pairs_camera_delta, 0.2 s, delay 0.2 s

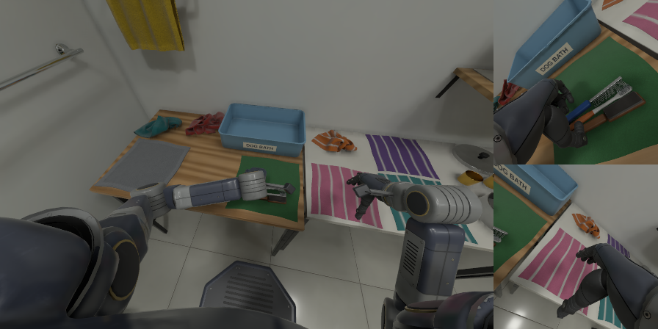R 341 105 520, 0 61 79, 20 -77 60, 96, tips 15 -12 123, 21 106 124, 4 106 125, -13 107 122, -28 104 102. L 48 94 655, 0 62 79, -16 78 -61, 24, tips 16 -20 107, 17 -74 108, 6 -43 74, -10 -40 66, -21 -39 59. Base. Head 10 52. Camera 617, 0 -62 -79

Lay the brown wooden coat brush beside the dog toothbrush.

R: position x=+0 y=+0 z=+0 | L: position x=+0 y=-3 z=-4 rotation rx=-0.1 ry=+0.4 rz=+0.6 grip=+2 thumb thumb_x=+0 thumb_y=+2 thumb_z=+2 index index_x=+0 index_y=-2 index_z=+2 middle middle_x=+0 middle_y=+0 middle_z=+2 ring ring_x=+0 ring_y=+0 ring_z=+0 little little_x=+0 little_y=+0 little_z=+0 | base forward=+0 left=+0 turn_left=+0.0 | head pan=+0.1 tilt=-0.1
